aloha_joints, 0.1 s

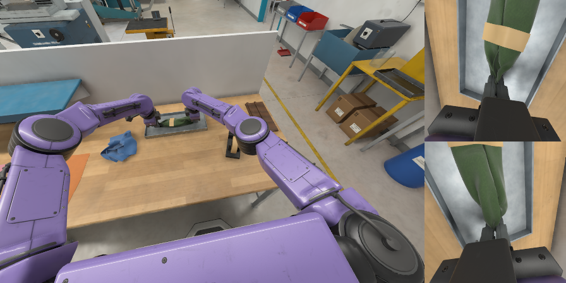R joints 84 -10 72 24 -67 -75 -32, 700 -15 27, 30 0 -96, 96 0 30, 9. L joints 103 15 37 57 -43 -52 -46, 698 203 28, 30 0 -95, -95 0 -30, 7. Torso joints 757. Base. Head -10 55. Camera 121 -12 622, 56 -10 -82, -17 -98 0
[1.804, 0.257, 0.646, 0.990, -0.754, -0.908, -0.805, 0.07, 1.459, -0.168, 1.257, 0.418, -1.162, -1.303, -0.564, 0.10, 0.757, 0.000, 0.000, 0.000, -0.173, 0.960]

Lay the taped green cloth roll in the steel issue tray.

[1.803, 0.256, 0.646, 0.989, -0.754, -0.909, -0.807, 0.05, 1.460, -0.170, 1.257, 0.415, -1.161, -1.305, -0.563, 0.06, 0.757, 0.000, 0.000, 0.000, -0.173, 0.960]
